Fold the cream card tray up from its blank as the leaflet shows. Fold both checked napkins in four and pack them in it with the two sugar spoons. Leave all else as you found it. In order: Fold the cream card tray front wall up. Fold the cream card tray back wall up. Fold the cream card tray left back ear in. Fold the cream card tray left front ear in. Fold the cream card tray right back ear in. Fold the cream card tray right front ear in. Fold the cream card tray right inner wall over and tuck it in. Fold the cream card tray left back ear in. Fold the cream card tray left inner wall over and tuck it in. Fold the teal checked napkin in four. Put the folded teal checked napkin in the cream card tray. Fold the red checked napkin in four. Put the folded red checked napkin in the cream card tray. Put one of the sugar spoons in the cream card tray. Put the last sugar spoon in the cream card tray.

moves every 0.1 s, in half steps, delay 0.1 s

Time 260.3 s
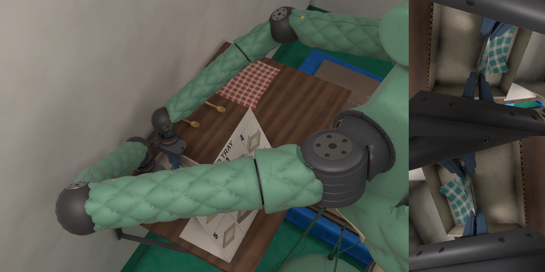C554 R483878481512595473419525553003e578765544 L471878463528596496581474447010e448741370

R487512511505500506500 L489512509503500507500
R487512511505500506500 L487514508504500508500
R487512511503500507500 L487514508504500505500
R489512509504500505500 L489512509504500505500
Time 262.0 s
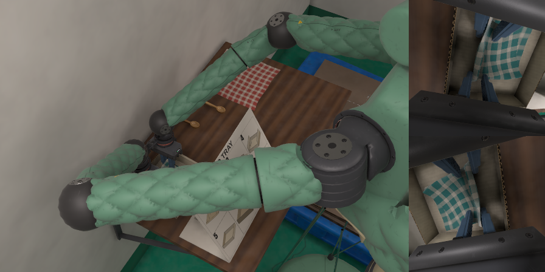C554 R476883485506597478417517554020e576766541 L464883467522598501583482447022e448743373

R493482507500500503500 L493482507500500503500
R493484507502500504500 L493482507502500504500
R493482507504500505500 L493480507504500505500
R494478505504500505500 L494478505504500505500
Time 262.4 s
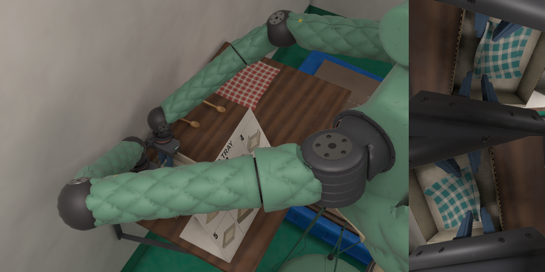C554 R474880487504598479417515554020e575764542 L462880468520598502583484446022e448742372

R494478505504500505500 L494478505503500507500
R494476505504500505500 L494476505503500507500
R491466509503500507500e491486496 L491466506504500505500e495488506
R491454509503502507500e493480503 L491454506504500505500
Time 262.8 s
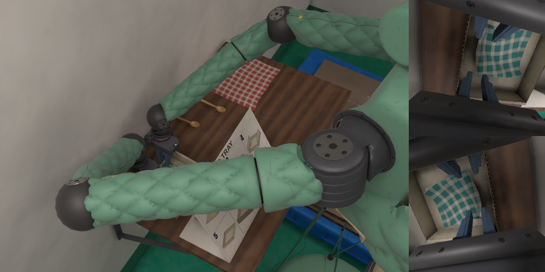C554 R472876488501598481417511554020e575760544 L460876469516599504583489446022e447738370

R506448502504500505500e499472512 L504448495504500505500
R526444494504500505500e505468521 L517446483503500507500
R533442489505500506500 L523444475504500508500
R533442489504500508500 L525440476505500506500
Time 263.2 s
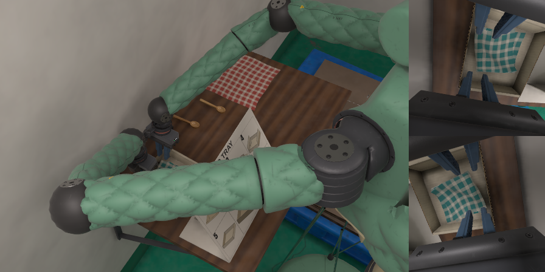C554 R474865488496599484416506555020e577750550 L461866468512599506584494446022e447732363

R533444489503500507500 L524444473504500505500
R531448491504500505500 L521448478504500505500
R521468495e499482504 L514468488502502504500
R508486499
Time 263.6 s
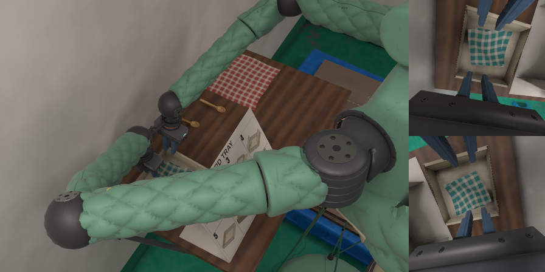C554 R480855486491599487416500555020e580743556 L465854463507599510584499446022e448728353

hold
hold
R503498500
hold
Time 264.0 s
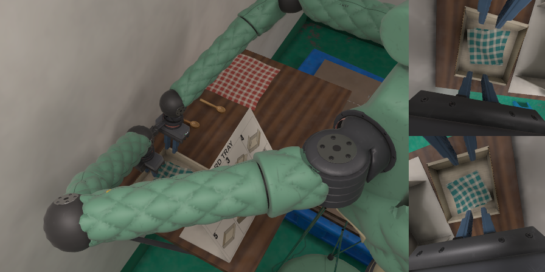C554 R480854486492599487416500555020e580743556 L465855463507599510584499445022e448728354

R506496499 L507494500
R506496499 L507494500
hold
hold
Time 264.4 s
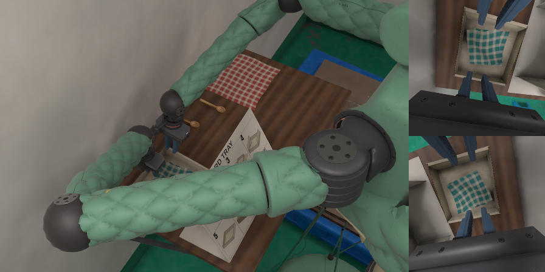C554 R481854486492599487416500555020e580742556 L466854463507599510584499445022e448728354

hold
R506518499503500500516
R507538497507500497500
R508548496508500496500
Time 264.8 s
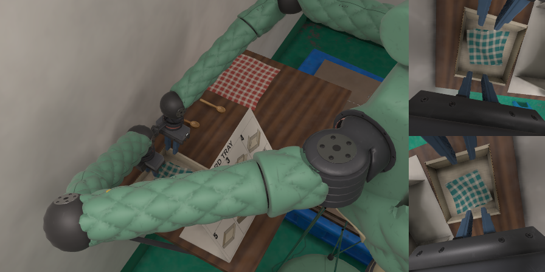C554 R481859486493599489416500555029e579745554 L466854463507599510584499445022e448728354

R507546497506500495500e477532466
R507544500505500496500
R507544497507500497500
R507546497508500496500 L504496501
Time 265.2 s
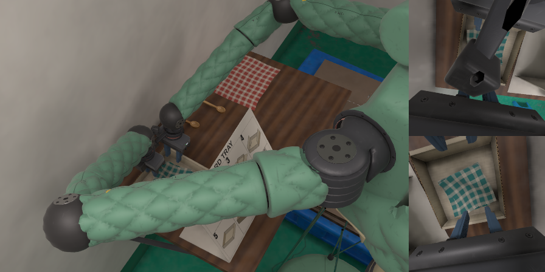C554 R482869486496600494416500555036e576750549 L466854463507599510584499445022e448728354

R507542497508500496500
R506526499
hold
R503496502500500500500
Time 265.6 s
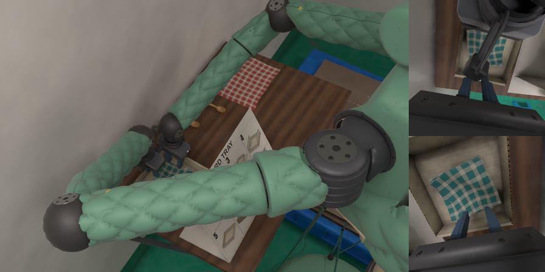C554 R482876485498600497416500555036e574754546 L466854463507599510584499445022e448728354

R503496500
R503500500
R502512501e490516483
R500524503
R499530502
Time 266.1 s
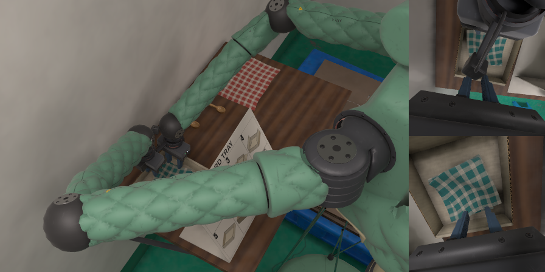C554 R482878486498600497416500555036e574755545 L466854463507599510584499445022e448728354

R500530503
R502520501
R503510500
R503506500
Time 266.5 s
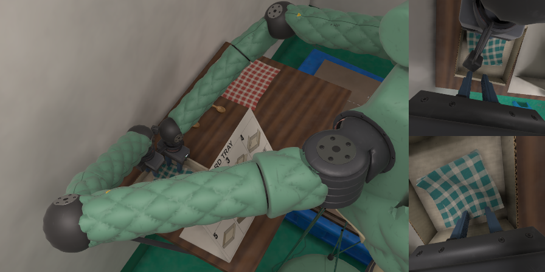C554 R482884486498600497416500555036e574759543 L466854463507599510584499445022e448728354

R503506500
hold
hold
hold
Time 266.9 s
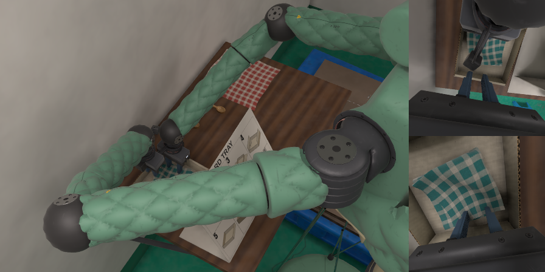C554 R481885486498600497416500555036e574760543 L466854463507599510584499445022e448728354

hold
R503496500500500500497
R503496500500500500496
R503498500500500500508
R503498500500500500497
hold
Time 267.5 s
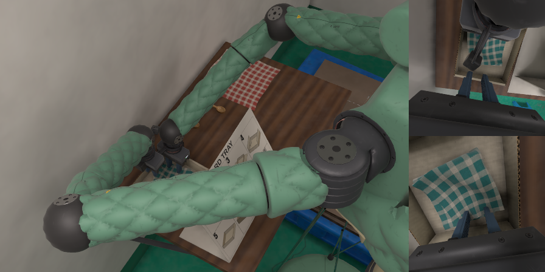C554 R481885486499600497416501555033e574760543 L466854463507599510584499445022e448728354

hold
R503496500502500501497
hold
R503496500500500500497
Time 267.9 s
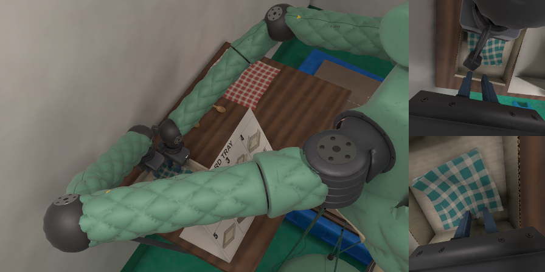C554 R481885486498600497416500555026e574760543 L466854463507599510584499445022e448728354

hold
R504498501500500500497
hold
R503496500500500500497
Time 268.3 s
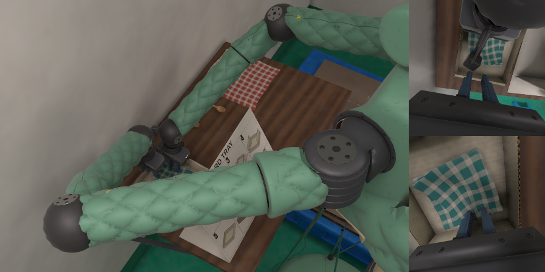C554 R482885486499600497416500555020e574760543 L466854463507599510584499445022e448728354

hold
R503496500499500502497
hold
R503498500500500500497
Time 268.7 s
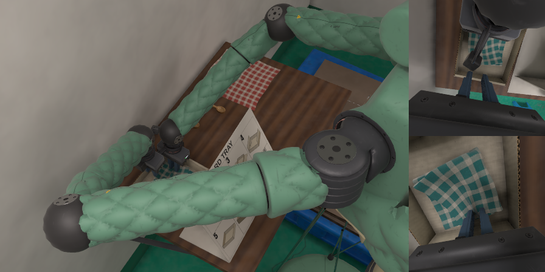C554 R482885486498600497416500555015e574760543 L466854463507599510584499445022e448728354

hold
R503496500502500501497
R503496500
R503496500500500500497
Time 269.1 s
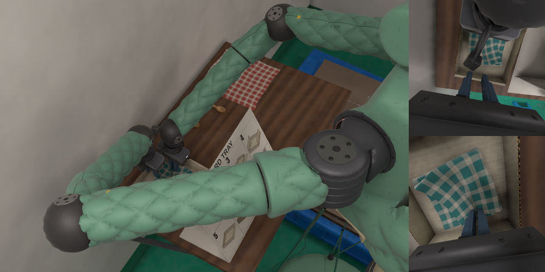C554 R481885486498600497416500555007e574760543 L466854463507599510584499445022e448728354

hold
hold
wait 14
R502498501
hold
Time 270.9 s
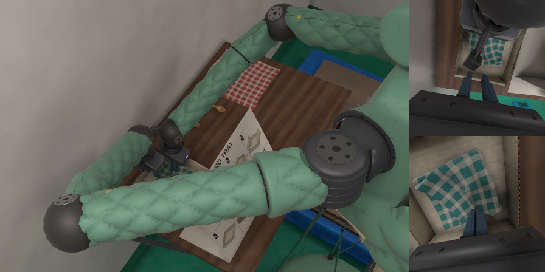C554 R481885486498600497416500555002e574760543 L466854463507599510584499445022e448728354

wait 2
R504494498
R507492497
R509494494
R511496491
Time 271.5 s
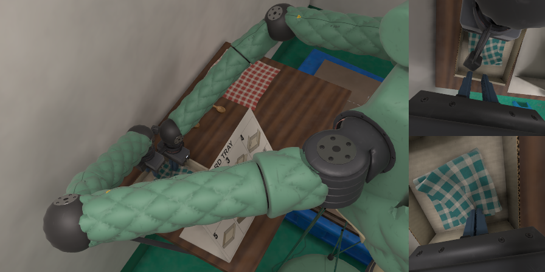C554 R482884486498600497416500555002e574760543 L466854463507599510584499445022e448728354

R511496491e492506487
R511496491
R510496490
R511498491
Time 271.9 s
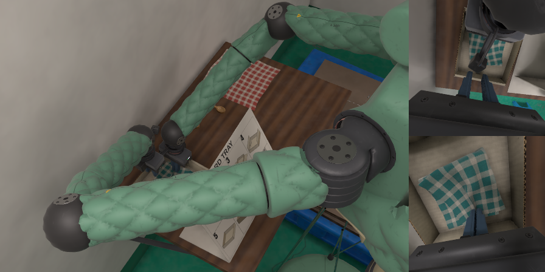C554 R484884484498600497416500555002e574759543 L466854463507599510584499445022e448728354

R511496491
R511496491
R506498495
R503500500
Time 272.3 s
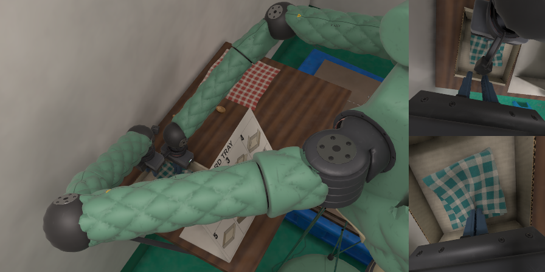C554 R485884482498600497416500555002e574759543 L466854463507599510584499445022e448728354

R503500500
hold
hold
R505496496500500500524
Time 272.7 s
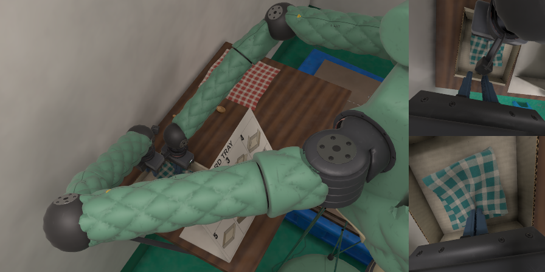C554 R485885482498600497416500555002e574759543 L466854463507599510584499445022e448728354

R508496496
R509496494
R509496494
R510498493
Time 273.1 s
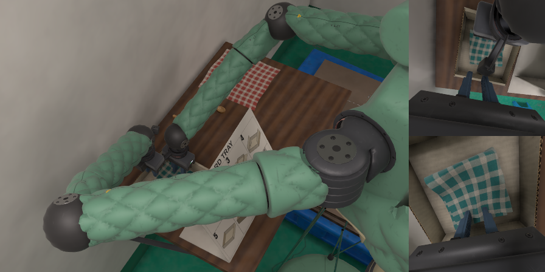C554 R486885481498600497416500555026e574759543 L466854463507599510584499445022e448728354

R509498494
hold
R504494498
R504484498
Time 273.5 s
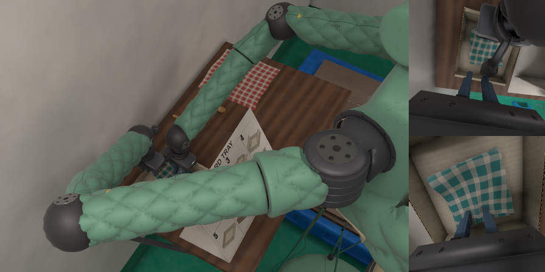C554 R487885480498600497416500555026e574759544 L466854463507599510584499445022e448728354

R507472497e494490498
R503456502e493480503
R499444504e495476506
R495440506e497474508
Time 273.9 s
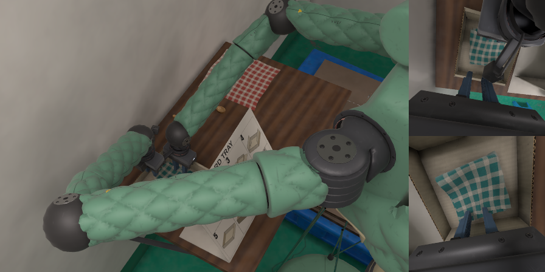C554 R487877481498600497416500555026e574753546 L466854463507599510584499445022e448728354

R495442506e495474506
R499462504
hold
hold
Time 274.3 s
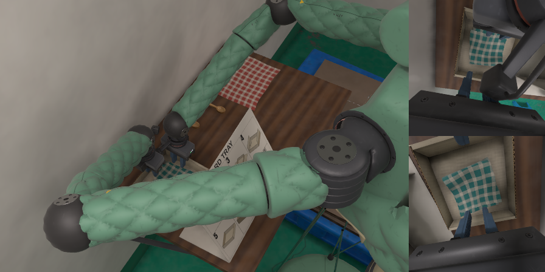C554 R486869482498600497416500555026e574748549 L466854463507599510584499445022e448728354

hold
R510472517500500500519 L504492501500500500523e497494515
R517448537 L506486505e497496518
R523440554 L511484513
R529452558 L519488518
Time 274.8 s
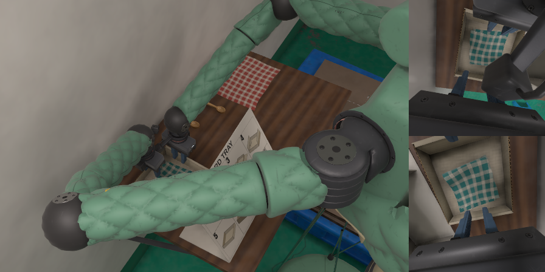C554 R488863487498600497416500555044e579742555 L466853464507599510584499445045e448727355

R534462569500498500500 L524488532498498503500
R539472575501496498500e542482540 L531490542495496504500
R544480586503496500500e547482541 L539492553495494504500
R546486590503496500500e549484541 L543492560495496504500
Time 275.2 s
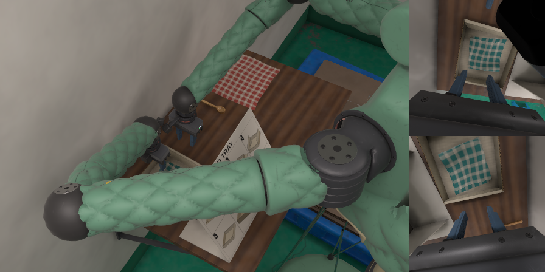C554 R495856502499600498415500553045e589736565 L471851471506600508585499447045e446728365

R549490592501496498500e551488539 L544492562495496504500
R549488592501496498500e552490538 L546492563495496504500e499510593
R548486591503496500500e553490536 L544490562495496504500e502504596
R549488590503496500500e551490532 L544492562495496504500
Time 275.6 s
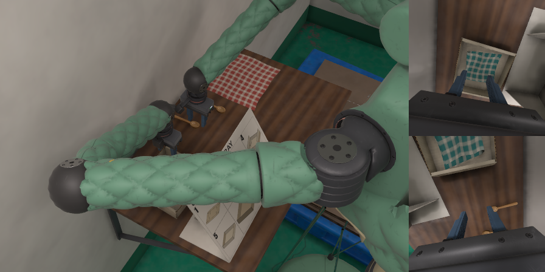C554 R505854522499600499414500551045e602731575 L480850485503600504586500450045e446728382

R549490590501496498500 L544494562493496503500
R547490588501496498500 L545496564493496503500
R547496586e550500524 L545500567
R546500583 L544504569
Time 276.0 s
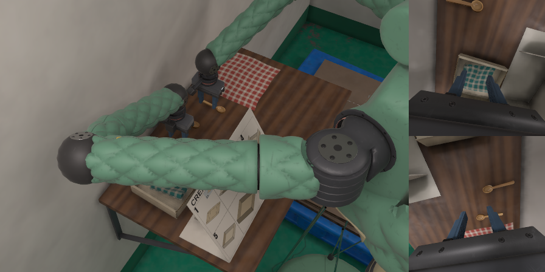C554 R514852541500600500412500548045e615728582 L489850499501600499588499452045e448731400

R542504578 L541504569
R545506577e543512516 L543506571502500501500e524522586
R545506577e539510514 L544508572e528518592
R544506579e536514511 L544510572
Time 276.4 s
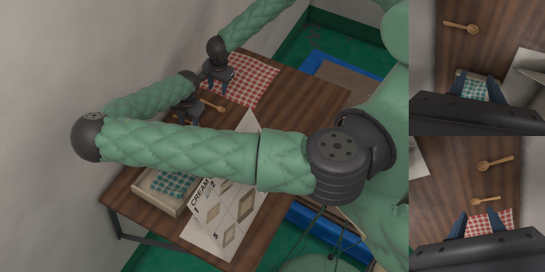C554 R523854558500600500412500548045e627727587 L497851514501600499588499452045e452733416

R544508579e539514511 L544510572
R544506579e537514510 L544508572
R545506577e536516509 L543508570
R544506576e530518507 L541508569
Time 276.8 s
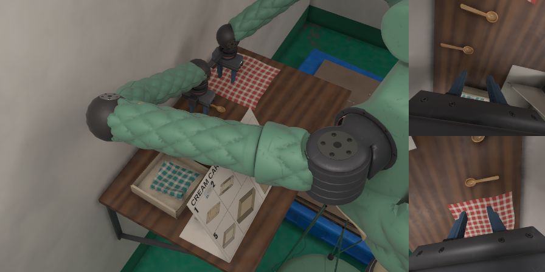C554 R532856575500600500412500548045e637727590 L506854530500600499588499452045e458737432

R544506576e528518506 L543508571
R542506575e529520504 L541508569
R540506574e520520502 L540508568
R542506578 L543508570
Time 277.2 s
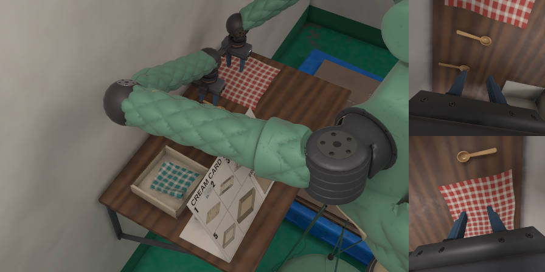C554 R541858592500600499412500548045e646728592 L515857545500600499588499452045e467741447

R542504575 L541508569
R544504576 L540508571
R540506574e508522499 L540510568e561530569
R540506574e504522498 L540508568e566528570
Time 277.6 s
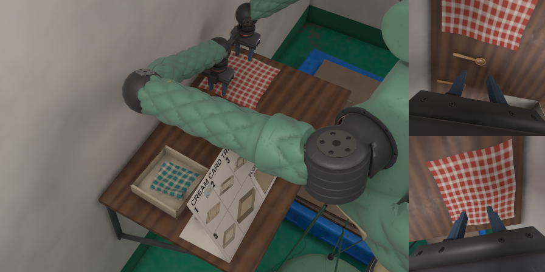C554 R550860609500600499412500548045e654730593 L524859561501600499588499452045e477746460

R539504575e504526498 L540506568e570532568
R540504571e502530497 L537506564e569534562
R527502544 L526504539
hold
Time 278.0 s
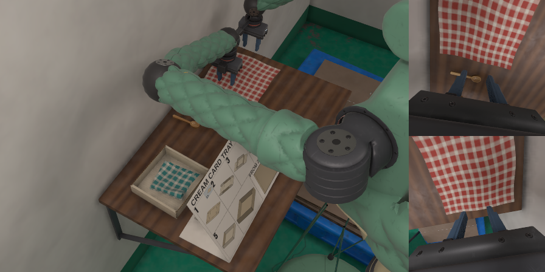C554 R559862625500600499412500548045e658732593 L532862575500600499588499452045e487749470

L498496496
R496492495
hold
hold
